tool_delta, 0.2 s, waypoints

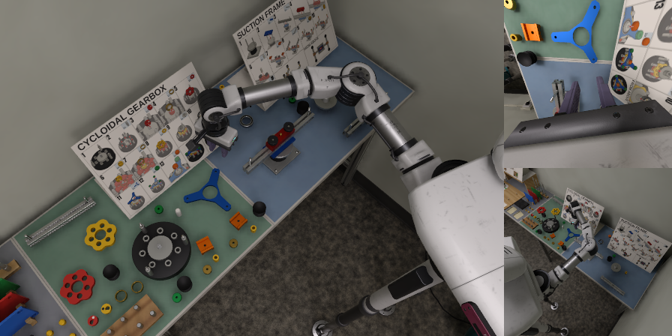R -85 1063 598, 1 100 0, -87 1 49, 32. Base. Camera 1227, 1 89 45, 100 -1 0

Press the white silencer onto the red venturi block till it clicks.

R555515520499501486500
